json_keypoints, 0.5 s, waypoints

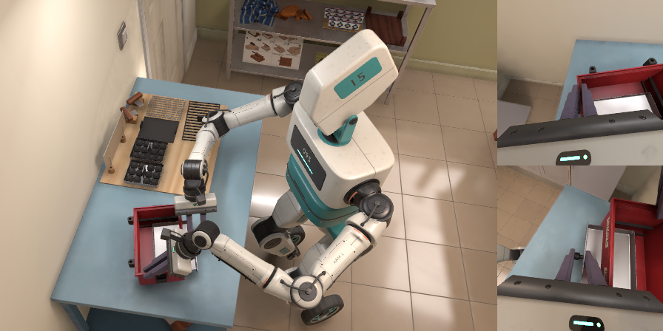R 507 24 49, 13 51 -85, 97 -24 1, 27. L 684 94 113, 62 -16 -77, -24 -97 1, 10. Base. Camera 742 697 1434, -30 -52 -80, -91 40 8
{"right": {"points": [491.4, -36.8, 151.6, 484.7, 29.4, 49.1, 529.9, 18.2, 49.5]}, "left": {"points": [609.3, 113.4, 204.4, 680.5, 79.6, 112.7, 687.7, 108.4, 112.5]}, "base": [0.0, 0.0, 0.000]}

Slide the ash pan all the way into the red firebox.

{"right": {"points": [492.8, -37.1, 151.7, 478.8, 30.8, 49.0, 538.5, 16.1, 49.6]}, "left": {"points": [608.8, 113.7, 204.5, 681.2, 84.9, 112.7, 686.0, 104.6, 112.5]}}
